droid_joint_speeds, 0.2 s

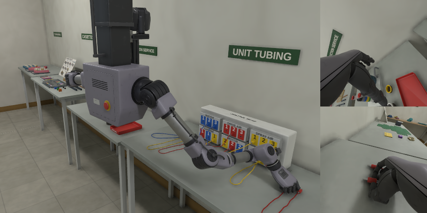R joints 15 36 63 -1 -65 107, 488 -683 -4, 41 -2 -91, -24 -97 -8, 2, tips 16 34 107, 22 58 108, 5 43 72, -11 40 65, -27 38 58. L joints -2 81 132 36 -77 46, 470 483 299, 9 34 -94, -98 -12 -14, 96, tips 15 12 123, 26 -105 124, 5 -106 125, -16 -106 122, -40 -102 103. Torso joints 460. Base. Camera -666 -934 730, 69 66 -31, 70 -72 1

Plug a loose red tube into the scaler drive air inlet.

[-0.20, 0.13, 0.39, 0.15, -0.24, 0.06, 1.00, -0.003, -0.016, 0.010, 0.005, 0.011, 0.012, 0.000, 0.000, -0.011, 0.000, 0.000, -0.008, 0.000, 0.000, 0.000, 0.00, -0.01, 0.01, -0.01, -0.01, 0.00, 0.00, 0.000, 0.000, 0.000, 0.000, 0.000, 0.000, 0.000, 0.000, 0.000, 0.000, 0.000, 0.000, 0.000, 0.000, 0.000, 0.000, 0.000, 0.000, 0.00]
